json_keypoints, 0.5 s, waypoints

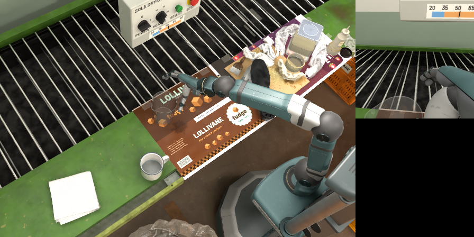R 591 301 147, 15 62 -77, 97 -25 -1, 96, tips 15 -31 112, 21 123 112, 4 124 114. Camera 35 803 1389, 33 -33 -89, -59 -80 8
{"arm": {"points": [571.9, 226.7, 239.3, 534.3, 315.7, 147.5, 646.7, 286.9, 146.9], "thumb": [15.4, -30.8, 111.9], "index": [21.1, 123.4, 112.4], "middle": [3.9, 124.4, 113.8]}}

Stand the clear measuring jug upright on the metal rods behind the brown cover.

{"arm": {"points": [573.6, 234.4, 229.3, 535.2, 322.9, 137.3, 647.9, 295.2, 136.9], "thumb": [15.4, -24.8, 114.9], "index": [21.1, 119.5, 114.3], "middle": [3.9, 121.4, 114.8]}}
